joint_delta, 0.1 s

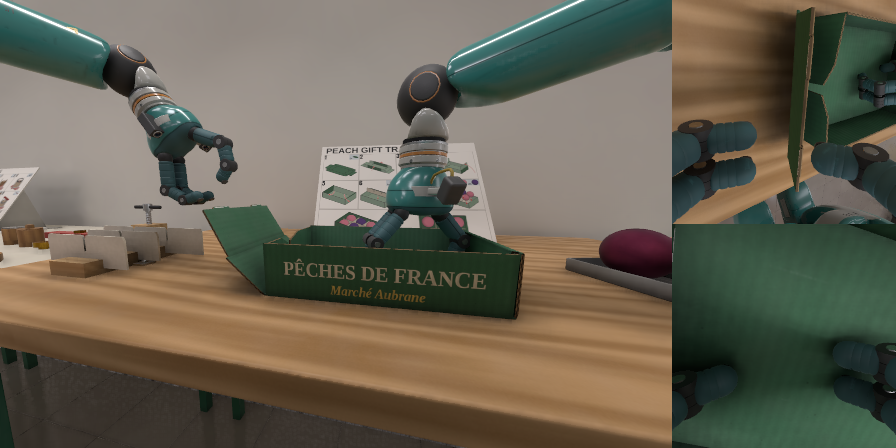R joints 128 46 -92 98 102 -76 -33, 496 -23 8, -1 2 -100, -34 94 2, 55, tips 0 -36 133, 12 36 136, -12 37 136. L joints 111 102 -76 102 -42 73 -68, 485 281 126, 2 -60 -80, 1 -80 60, 30, tips 0 24 130, 12 -23 131, -12 -23 131. Torso joints 333. Base. Camera 177 19 116, 97 21 -12, 21 -98 0

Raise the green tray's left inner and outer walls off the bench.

R494485488492490500508514t500498501i500508504m500511504 L442500481496521449432501t500500501i500500500m500500500 B500500500
